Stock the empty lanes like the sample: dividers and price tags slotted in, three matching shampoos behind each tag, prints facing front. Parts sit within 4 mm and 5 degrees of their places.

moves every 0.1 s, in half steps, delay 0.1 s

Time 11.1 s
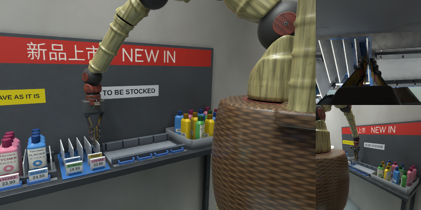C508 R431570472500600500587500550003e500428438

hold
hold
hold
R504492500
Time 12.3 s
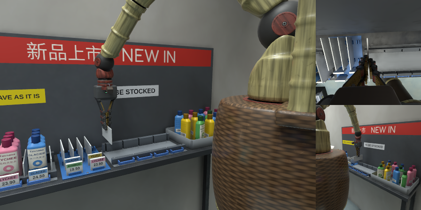C508 R448554478499600500587501550002e513411440

R603498536
R603496534
R603496536
R603496536
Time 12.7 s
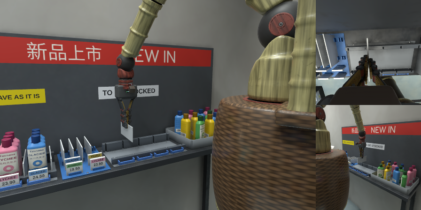C508 R466554485499600500587501550002e521406443

R603496536
R603498536
R603498536
R601498534
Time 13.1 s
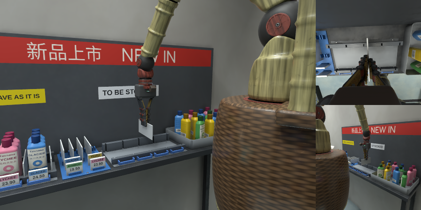C508 R490555494499600500587501550002e534401449

R597496534
R593496533
R584498528
R574498523
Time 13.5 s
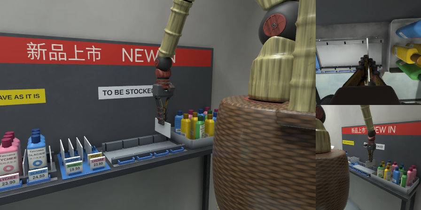C508 R510555501499600500587501550002e545398453

R560500520
R547502515
R527510507
R512514501
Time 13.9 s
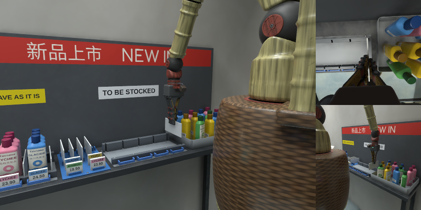C508 R520556505500600500587500550002e549398456

R502512498
hold
R498498498
R500498496
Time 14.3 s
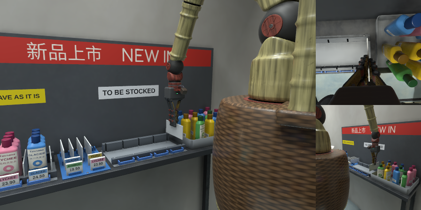C508 R520558505500600500587500550002e549400457

hold
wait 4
R498496496
R499496494
hold
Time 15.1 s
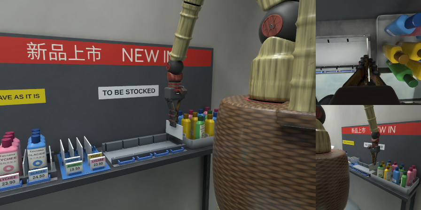C508 R520558505500600500587500550002e549400457

hold
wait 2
R498498500
R498502500
R498506498
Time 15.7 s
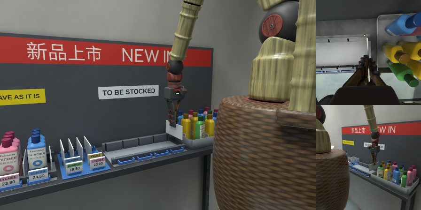C508 R519559505500600500587500550002e548401457

R500508498
R500508496
R502508496
R500508496
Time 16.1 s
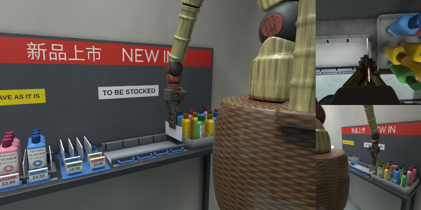C508 R519561505500600500587500550002e548402458

R500508498500498502500
R500508498
R500508496
R500508496
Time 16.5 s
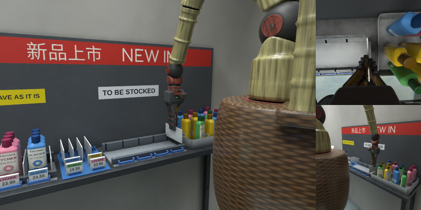C508 R519563505500600500587500550002e547404460

R500508496
R500508496
R500508496
R498508498
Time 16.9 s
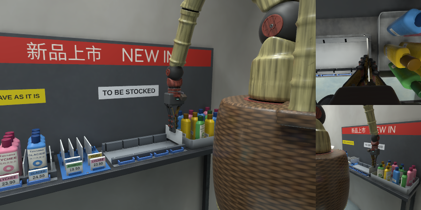C508 R520566505500600500587500550002e547405460

R498508498
R498508498
R500508496
R500508496
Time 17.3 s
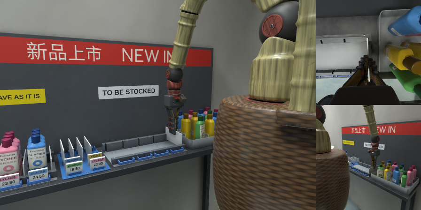C508 R519568505500600500587500550002e546407462

R500508496
R498508496
R500496498
R500496496
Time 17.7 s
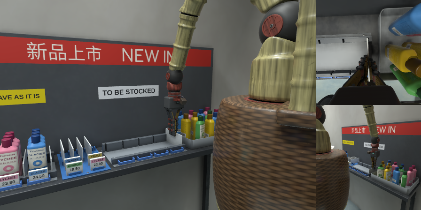C508 R519570505500600500587500550002e546408462

hold
hold
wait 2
R500496496500500500512
hold
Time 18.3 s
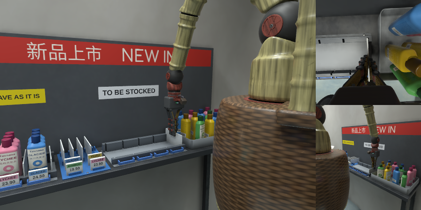C508 R519570505500600500587500550002e546408462

hold
hold
R500496498
hold
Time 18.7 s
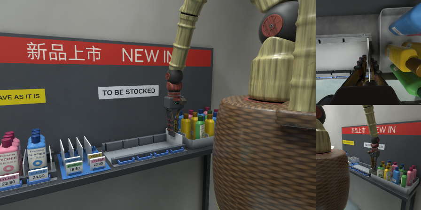C508 R519570504500600500587500550018e546408462

hold
R500482498
R500458498
R481442490
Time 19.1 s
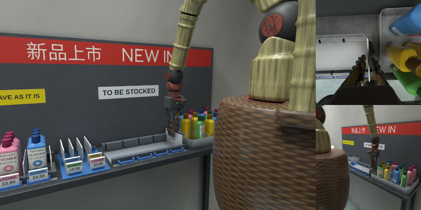C508 R519568505500600500587500550018e547406461

R452444479
R421462466
R401482462
R394494458
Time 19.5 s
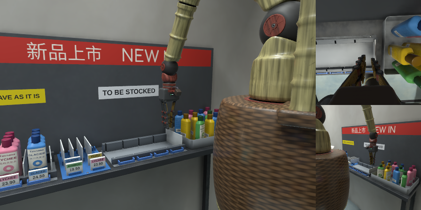C508 R508558500500600500587500550018e540402454

R393496460
R396498458
R396496458
R398496458
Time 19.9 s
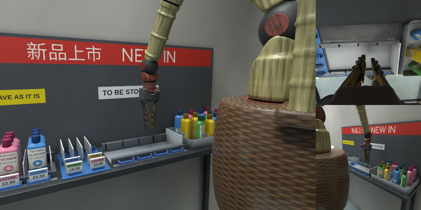C508 R487558493501600500587499550018e531404449

R395496460
R395498460
R395498460
R395496460
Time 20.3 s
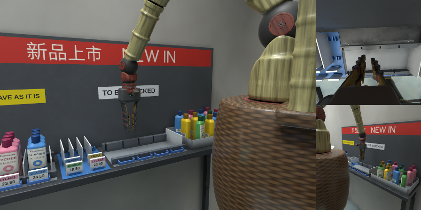C508 R462558483501600500587499550018e516410442

R395496460
R397496460
R397498462
R405498465
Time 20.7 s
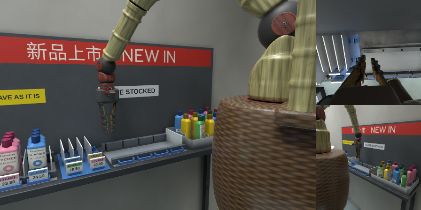C508 R440558474501600500587499550018e505417437

R417502468
R442508478
R469516489
R490516497
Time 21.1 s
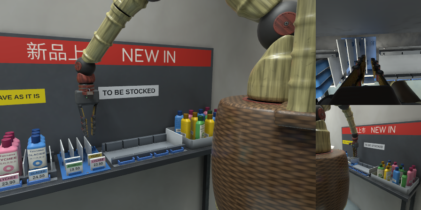C508 R423560468501600500586499550018e498425434

R500508498
hold
hold
hold
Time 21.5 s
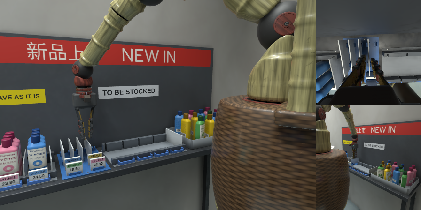C508 R423562468500600500587500550018e498426434

hold
hold
hold
R506496503
R506496505
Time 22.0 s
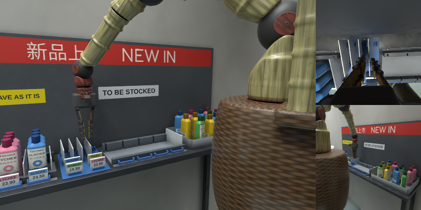C508 R423562468500600500587500550018e498426434

hold
hold
hold
R504514498
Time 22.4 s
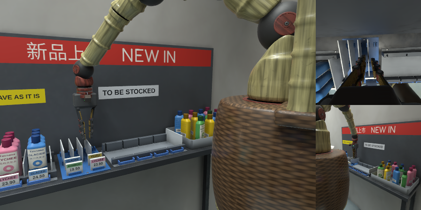C508 R423562468500600500587500550018e498426435

R506532499
R506540499
R504532500
R504516500
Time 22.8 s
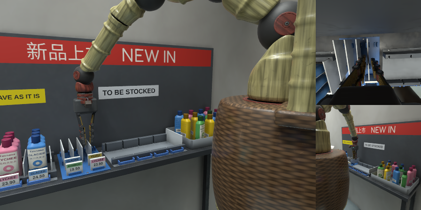C508 R423569468500600500587500550018e497430435

R504502500
hold
hold
R504496500500500500482
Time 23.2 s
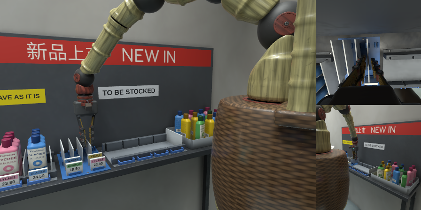C508 R423570468500600500587500550018e496432435

hold
hold
R502496500
hold
hold
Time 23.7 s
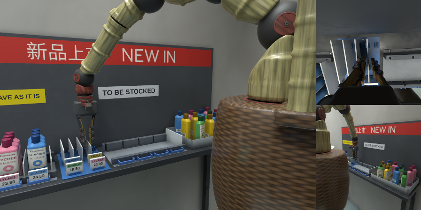C508 R423571468500600500587500550011e496432435

hold
hold
hold
hold
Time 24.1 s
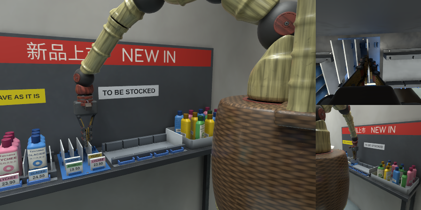C508 R423571468500600500587500550003e496432435

hold
hold
R504492500
R504474500
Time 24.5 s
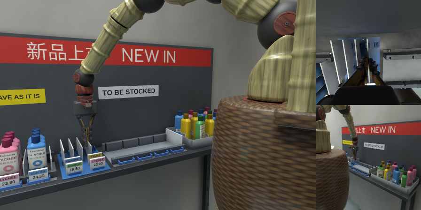C508 R423570468500600500587500550002e496432435

R506452501
R518430506
R535424509
R562442520
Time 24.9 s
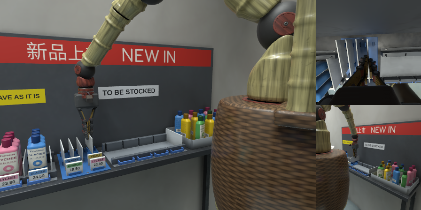C508 R425560469499600500587500550002e499425435

R590470529
R605492534
R603494536
R603498534
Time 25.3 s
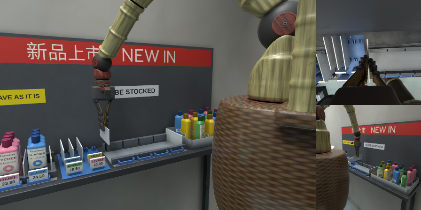C508 R446555476499600500587501550002e511411438

R601498532
R603496532
R603496534
R603496534
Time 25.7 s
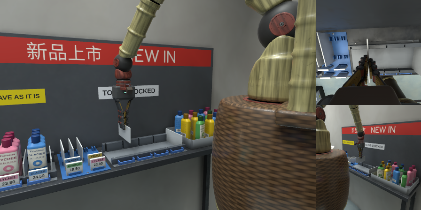C508 R464555482499600500587501550002e519406442

R603496534
R599496532
R594498529
R584498526
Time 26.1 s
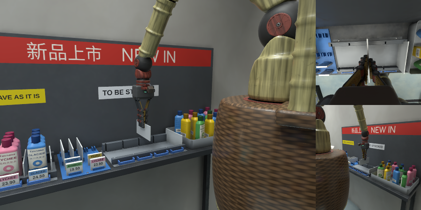C508 R487555490499600500587501550002e532401447

R574498523
R561500518
R547502515
R529510507
